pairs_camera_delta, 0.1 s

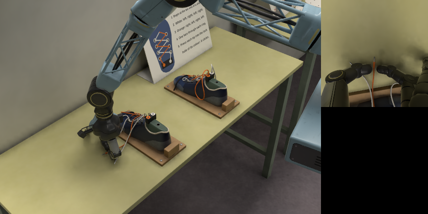R -187 163 1517, 1 77 64, -52 -54 66, 10, tips 0 -18 157, 30 125 157, 0 15 159, -30 123 159. Base. Camera 1087, -2 -77 -63

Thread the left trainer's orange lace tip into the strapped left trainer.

position x=+0 y=+3 z=+2 rotation rx=+0.1 ry=-0.1 rz=-0.1 grip=-7 thumb thumb_x=+0 thumb_y=+4 thumb_z=+1 middle middle_x=+0 middle_y=-3 middle_z=+1 ring ring_x=+0 ring_y=+3 ring_z=-2 | base forward=+0 left=+0 turn_left=+0.0
